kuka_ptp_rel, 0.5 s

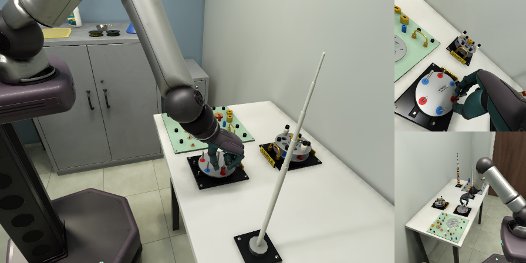R joints 35 55 -25 95 95 39 -116, 457 -386 49, 0 0 -100, 98 -20 0, 20, tips 15 29 125, 23 65 126, 6 65 125, -10 41 65, -22 40 59. Torso joints 662. Base. Camera 151 -760 486, 42 71 -57, 87 -48 4

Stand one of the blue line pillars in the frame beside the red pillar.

PTP_REL {A1 -10.36, A2 -6.50, A3 2.21, A4 4.82, A5 0.08, A6 -8.47, A7 6.80}
GRIP(20.5)
SET_thumb({thumb_x 0.0, thumb_y -1.1, thumb_z 0.0})
